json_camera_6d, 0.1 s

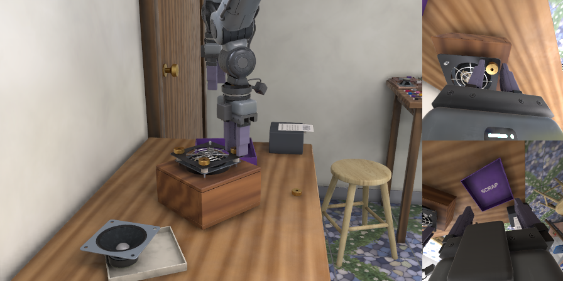R 18 -180 1326, 2 94 33, 26 -32 91, 94. L 61 17 1027, 1 94 33, 56 26 -79, 35. Base. Camera 508, -2 -94 -33
{"right": {"position": [0.018, -0.180, 1.326], "rotation": [-0.965, -0.070, 0.251, 0.260, -0.320, 0.911], "gripper": 0.094}, "left": {"position": [0.061, 0.017, 1.027], "rotation": [0.831, -0.193, 0.521, 0.556, 0.264, -0.788], "gripper": 0.035}, "base": [0.000, 0.000, 0.000]}

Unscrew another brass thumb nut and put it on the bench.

{"right": {"position": [0.018, -0.180, 1.325], "rotation": [-0.965, -0.070, 0.251, 0.260, -0.320, 0.911], "gripper": 0.094}, "left": {"position": [0.060, 0.017, 1.027], "rotation": [0.893, -0.160, 0.421, 0.450, 0.286, -0.846], "gripper": 0.000}, "base": [0.000, 0.000, 0.000]}
